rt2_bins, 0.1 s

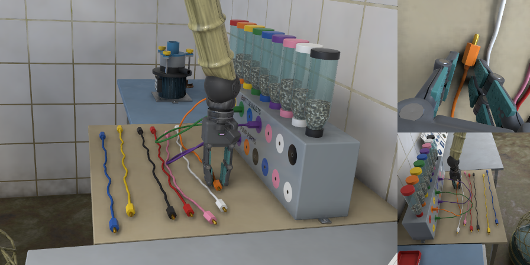R 751 -319 20, -2 -6 -100, -98 18 1, 28. Base. Camera 327 -1335 503, 32 89 -32, 94 -32 5

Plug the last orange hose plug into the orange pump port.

0 128 128 128 128 128 128 221 128 128 128
